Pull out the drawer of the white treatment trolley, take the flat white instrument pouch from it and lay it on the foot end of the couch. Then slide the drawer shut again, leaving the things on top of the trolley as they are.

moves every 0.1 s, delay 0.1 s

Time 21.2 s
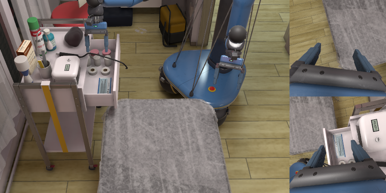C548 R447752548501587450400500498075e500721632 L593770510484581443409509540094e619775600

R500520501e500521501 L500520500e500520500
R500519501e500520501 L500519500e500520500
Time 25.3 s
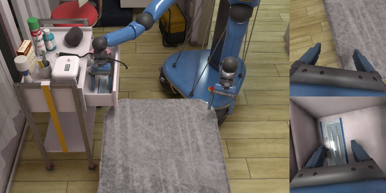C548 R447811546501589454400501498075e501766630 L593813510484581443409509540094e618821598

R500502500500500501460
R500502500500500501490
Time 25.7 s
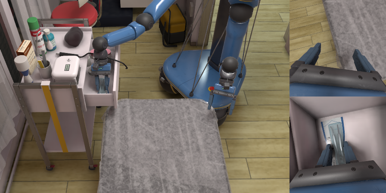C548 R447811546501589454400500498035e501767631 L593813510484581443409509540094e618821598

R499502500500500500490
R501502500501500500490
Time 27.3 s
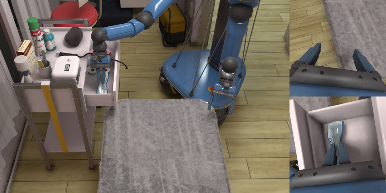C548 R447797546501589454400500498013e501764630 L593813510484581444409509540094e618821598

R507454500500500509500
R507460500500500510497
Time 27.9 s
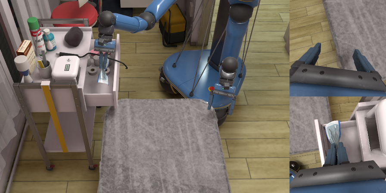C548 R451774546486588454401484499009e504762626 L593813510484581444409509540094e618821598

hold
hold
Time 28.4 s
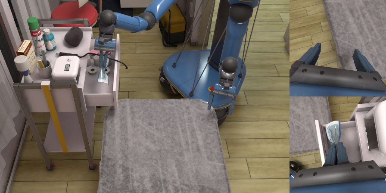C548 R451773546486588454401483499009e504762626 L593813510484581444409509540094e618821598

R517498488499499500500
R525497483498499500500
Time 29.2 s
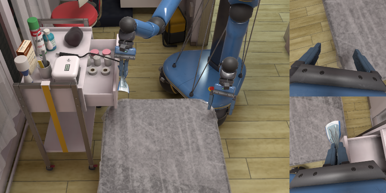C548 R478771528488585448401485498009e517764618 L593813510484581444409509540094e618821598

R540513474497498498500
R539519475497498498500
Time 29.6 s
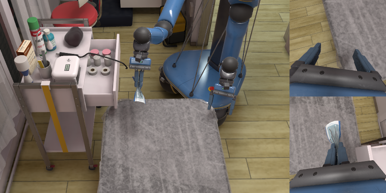C548 R496779516492582444401488496009e526767615 L593813510484581444409509540094e618821598

R533531480498496496500
R532534482498496496500
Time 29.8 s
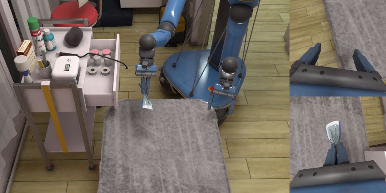C548 R504785511496582442401491493009e530769614 L593813510484581444409509540094e618821598

R531536483497496496500
R529538483497496497500
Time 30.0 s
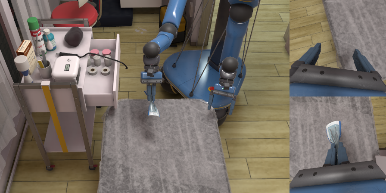C548 R511793508501581441401494490009e533771614 L593813510484581444409509540094e618821598

R528537484498496497500
R528536485498496497500
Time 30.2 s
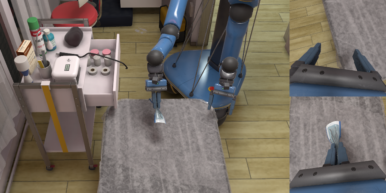C548 R517802504504580440401496487009e536773614 L593813510484581444409509540094e618821598

R524532487498497497500
R518528490498498497500
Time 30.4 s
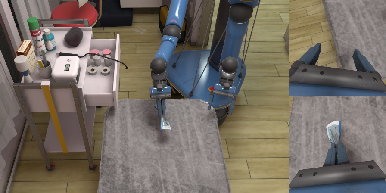C548 R523810500508579439401498485009e538773613 L593813510484581444409509540094e618821598

R512523493
R507519496499499499500
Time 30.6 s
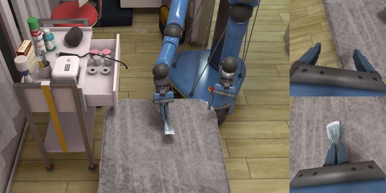C548 R527816498510578438401500483009e540772613 L593813510484581444409509540094e618821598

R504517498
R501517499
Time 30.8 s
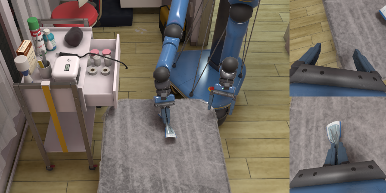C548 R528820498511577438401500483009e540771612 L593813510484581444409509540094e618821598

R500514500
R500510501500500501540
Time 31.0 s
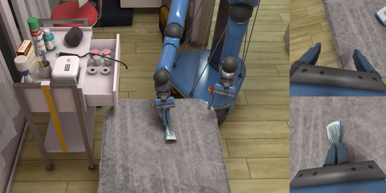C548 R528824497511577438402500483010e540771612 L593813510484581444409509540094e618821598

R500506501500500500540
R500503500500500500540
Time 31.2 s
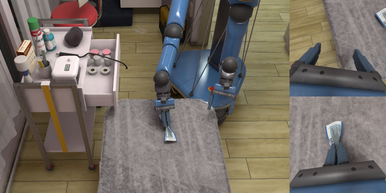C548 R528826498511577438402500483010e540770612 L593813510484581444409509540094e618821598

R500501500500500500540
R501500500500500500540
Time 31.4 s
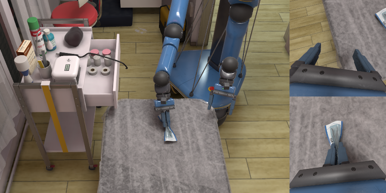C548 R528826498511577438402500483018e540770611 L593813510484581444409509540094e618821598

R500499500500500500535
R500499500
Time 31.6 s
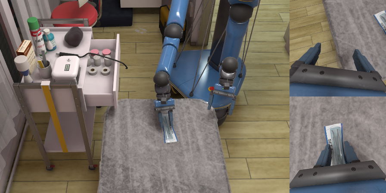C548 R528826498511577438402500483047e540770611 L593813510484581444409509540094e618821598

hold
hold
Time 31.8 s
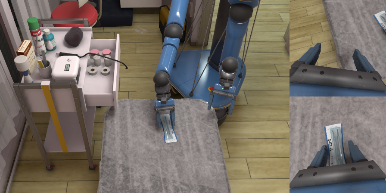C548 R528826498511577438402500483060e540770611 L593813510484581444409509540094e618821598

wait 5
R500495501
R500489503
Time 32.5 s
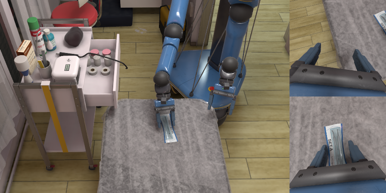C548 R528826498511577438402500483060e540770611 L593813510484581444409509540094e618821598

R499480506
R498472508
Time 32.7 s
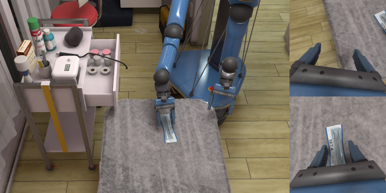C548 R528823499511577438402500483060e540772612 L593813510484581444409509540094e618821598

R497468513
R496469520500501502494
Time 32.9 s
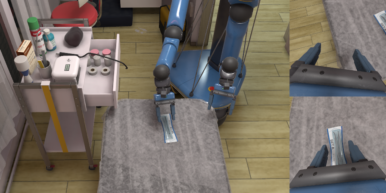C548 R528816501511577438402500483060e540775614 L593813510484581444409509540094e618821598

R493477531501504507500
R490485541503507511489
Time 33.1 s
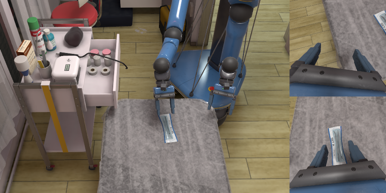C548 R527809506508578437401497484060e541780617 L593813510484581444409509540094e618821598

R488491547503508513500
R487494550503508514494
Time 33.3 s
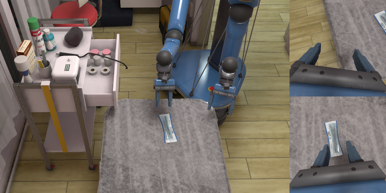C548 R524806516497579439401488490049e543788622 L593813510484581444409509540094e618821598

R487496552503508514500
R487496552503508515495
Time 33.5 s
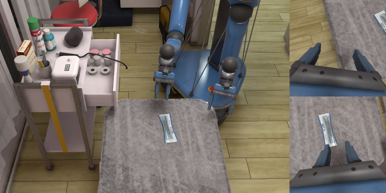C548 R521805527485579441403478496043e545795629 L593813510484581444409509540094e618821598

R487496552503508515500
R486495551503509514494
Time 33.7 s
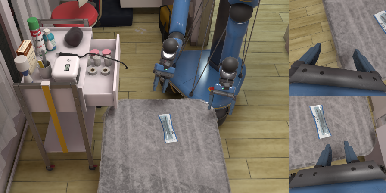C548 R518804539473578443406467501038e547801635 L593813510484581444409509540094e618821598

R484495551503509514500
R483496551503508514494
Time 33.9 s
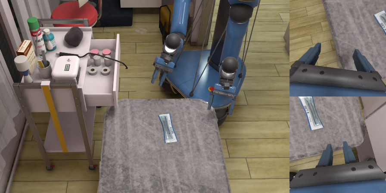C548 R515803550461575447410458507032e549806642 L593813510484581444409509540094e618821598

R481497551506507513500
R480498551510507511495
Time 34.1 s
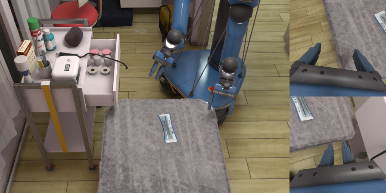C548 R511802561451572451415449510026e551810649 L593813510484581444409509540094e618821598

R478499551513508510500
R477499551514508509494
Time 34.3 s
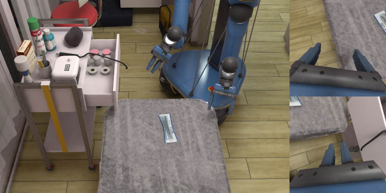C548 R507801573443571460420441510021e552813654 L593813510484581444409509540094e618821598

R475500550514507508500
R474500550514507508495
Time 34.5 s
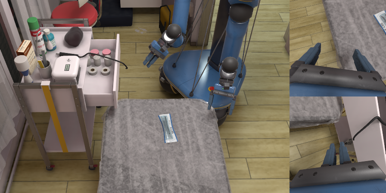C548 R502801584436571470424435509015e552814657 L593813510484581444409509540094e618821598

R474500549514507508500
R473499547514507508500
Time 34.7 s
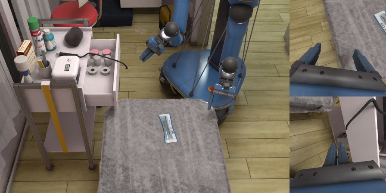C548 R496801595431569480428430506010e551816661 L593813510484581444409509540094e618821598

R470499540513506507500
R469500530511505505490
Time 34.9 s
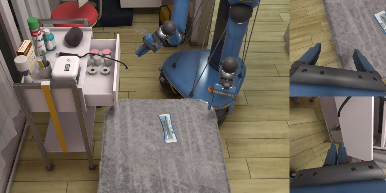C548 R490801605426567491433426502010e551817664 L593813510484581444409509540094e618821598

R469500518506503503500
R470500509
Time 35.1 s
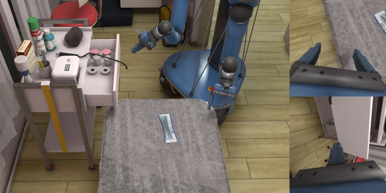C548 R483801611424565498435424499000e550817666 L593813510484581444409509540094e618821598

R477499504
R486499501
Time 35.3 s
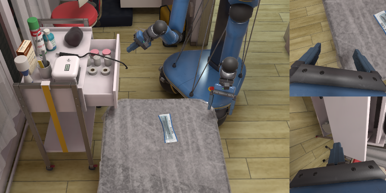C548 R476801612424565498435424499000e547817666 L593813510484581444409509540094e618821598

R493500500
R498500500
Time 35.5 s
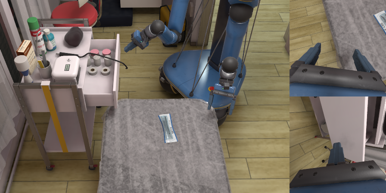C548 R474801612424565498435424499000e546816666 L593813510484581444409509540094e618821598

hold
hold
R497500500
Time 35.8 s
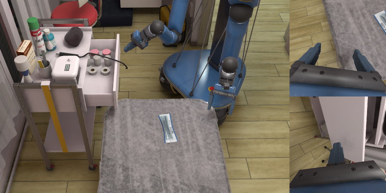C548 R474801612424565498435424499000e546816666 L593813510484581444409509540094e618821598

R493500500
R487499500
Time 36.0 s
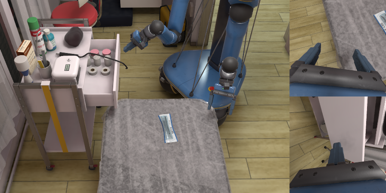C548 R473801612424565498435424499000e546816666 L593813510484581444409509540094e618821598

R482499500
R479500500
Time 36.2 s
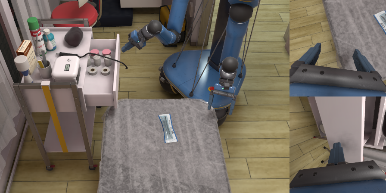C548 R470801612424565498435424499000e544816665 L593813510484581444409509540094e618821598

R476500500
R469500500
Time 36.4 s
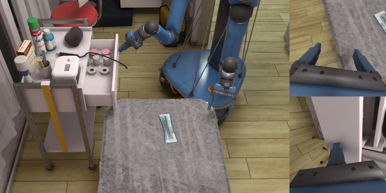C548 R465801612424565498435424499000e542815664 L593813510484581443409509540094e618821598

R463500499
R461500499
